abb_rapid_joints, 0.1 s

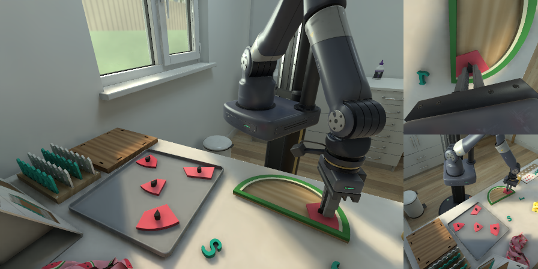R joints -68 56 83 0 40 110, 240 449 831, 0 1 -100, -67 -74 -1, 12. Torso joints 549. Base. Camera 661 620 1209, -43 -79 -44, -87 50 -4
MoveAbsJ [-68.0,56.4,83.2,0.1,39.9,110.4], vmax, fine, tool0;
g_MoveTo 12.4;
Set_torso [549.4];
Set_base [0.0,0.0,0.0];

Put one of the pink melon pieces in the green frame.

MoveAbsJ [-68.0,56.4,83.5,0.3,39.3,110.2], vmax, fine, tool0;
g_MoveTo 30.4;
Set_base [0.1,0.0,0.0];
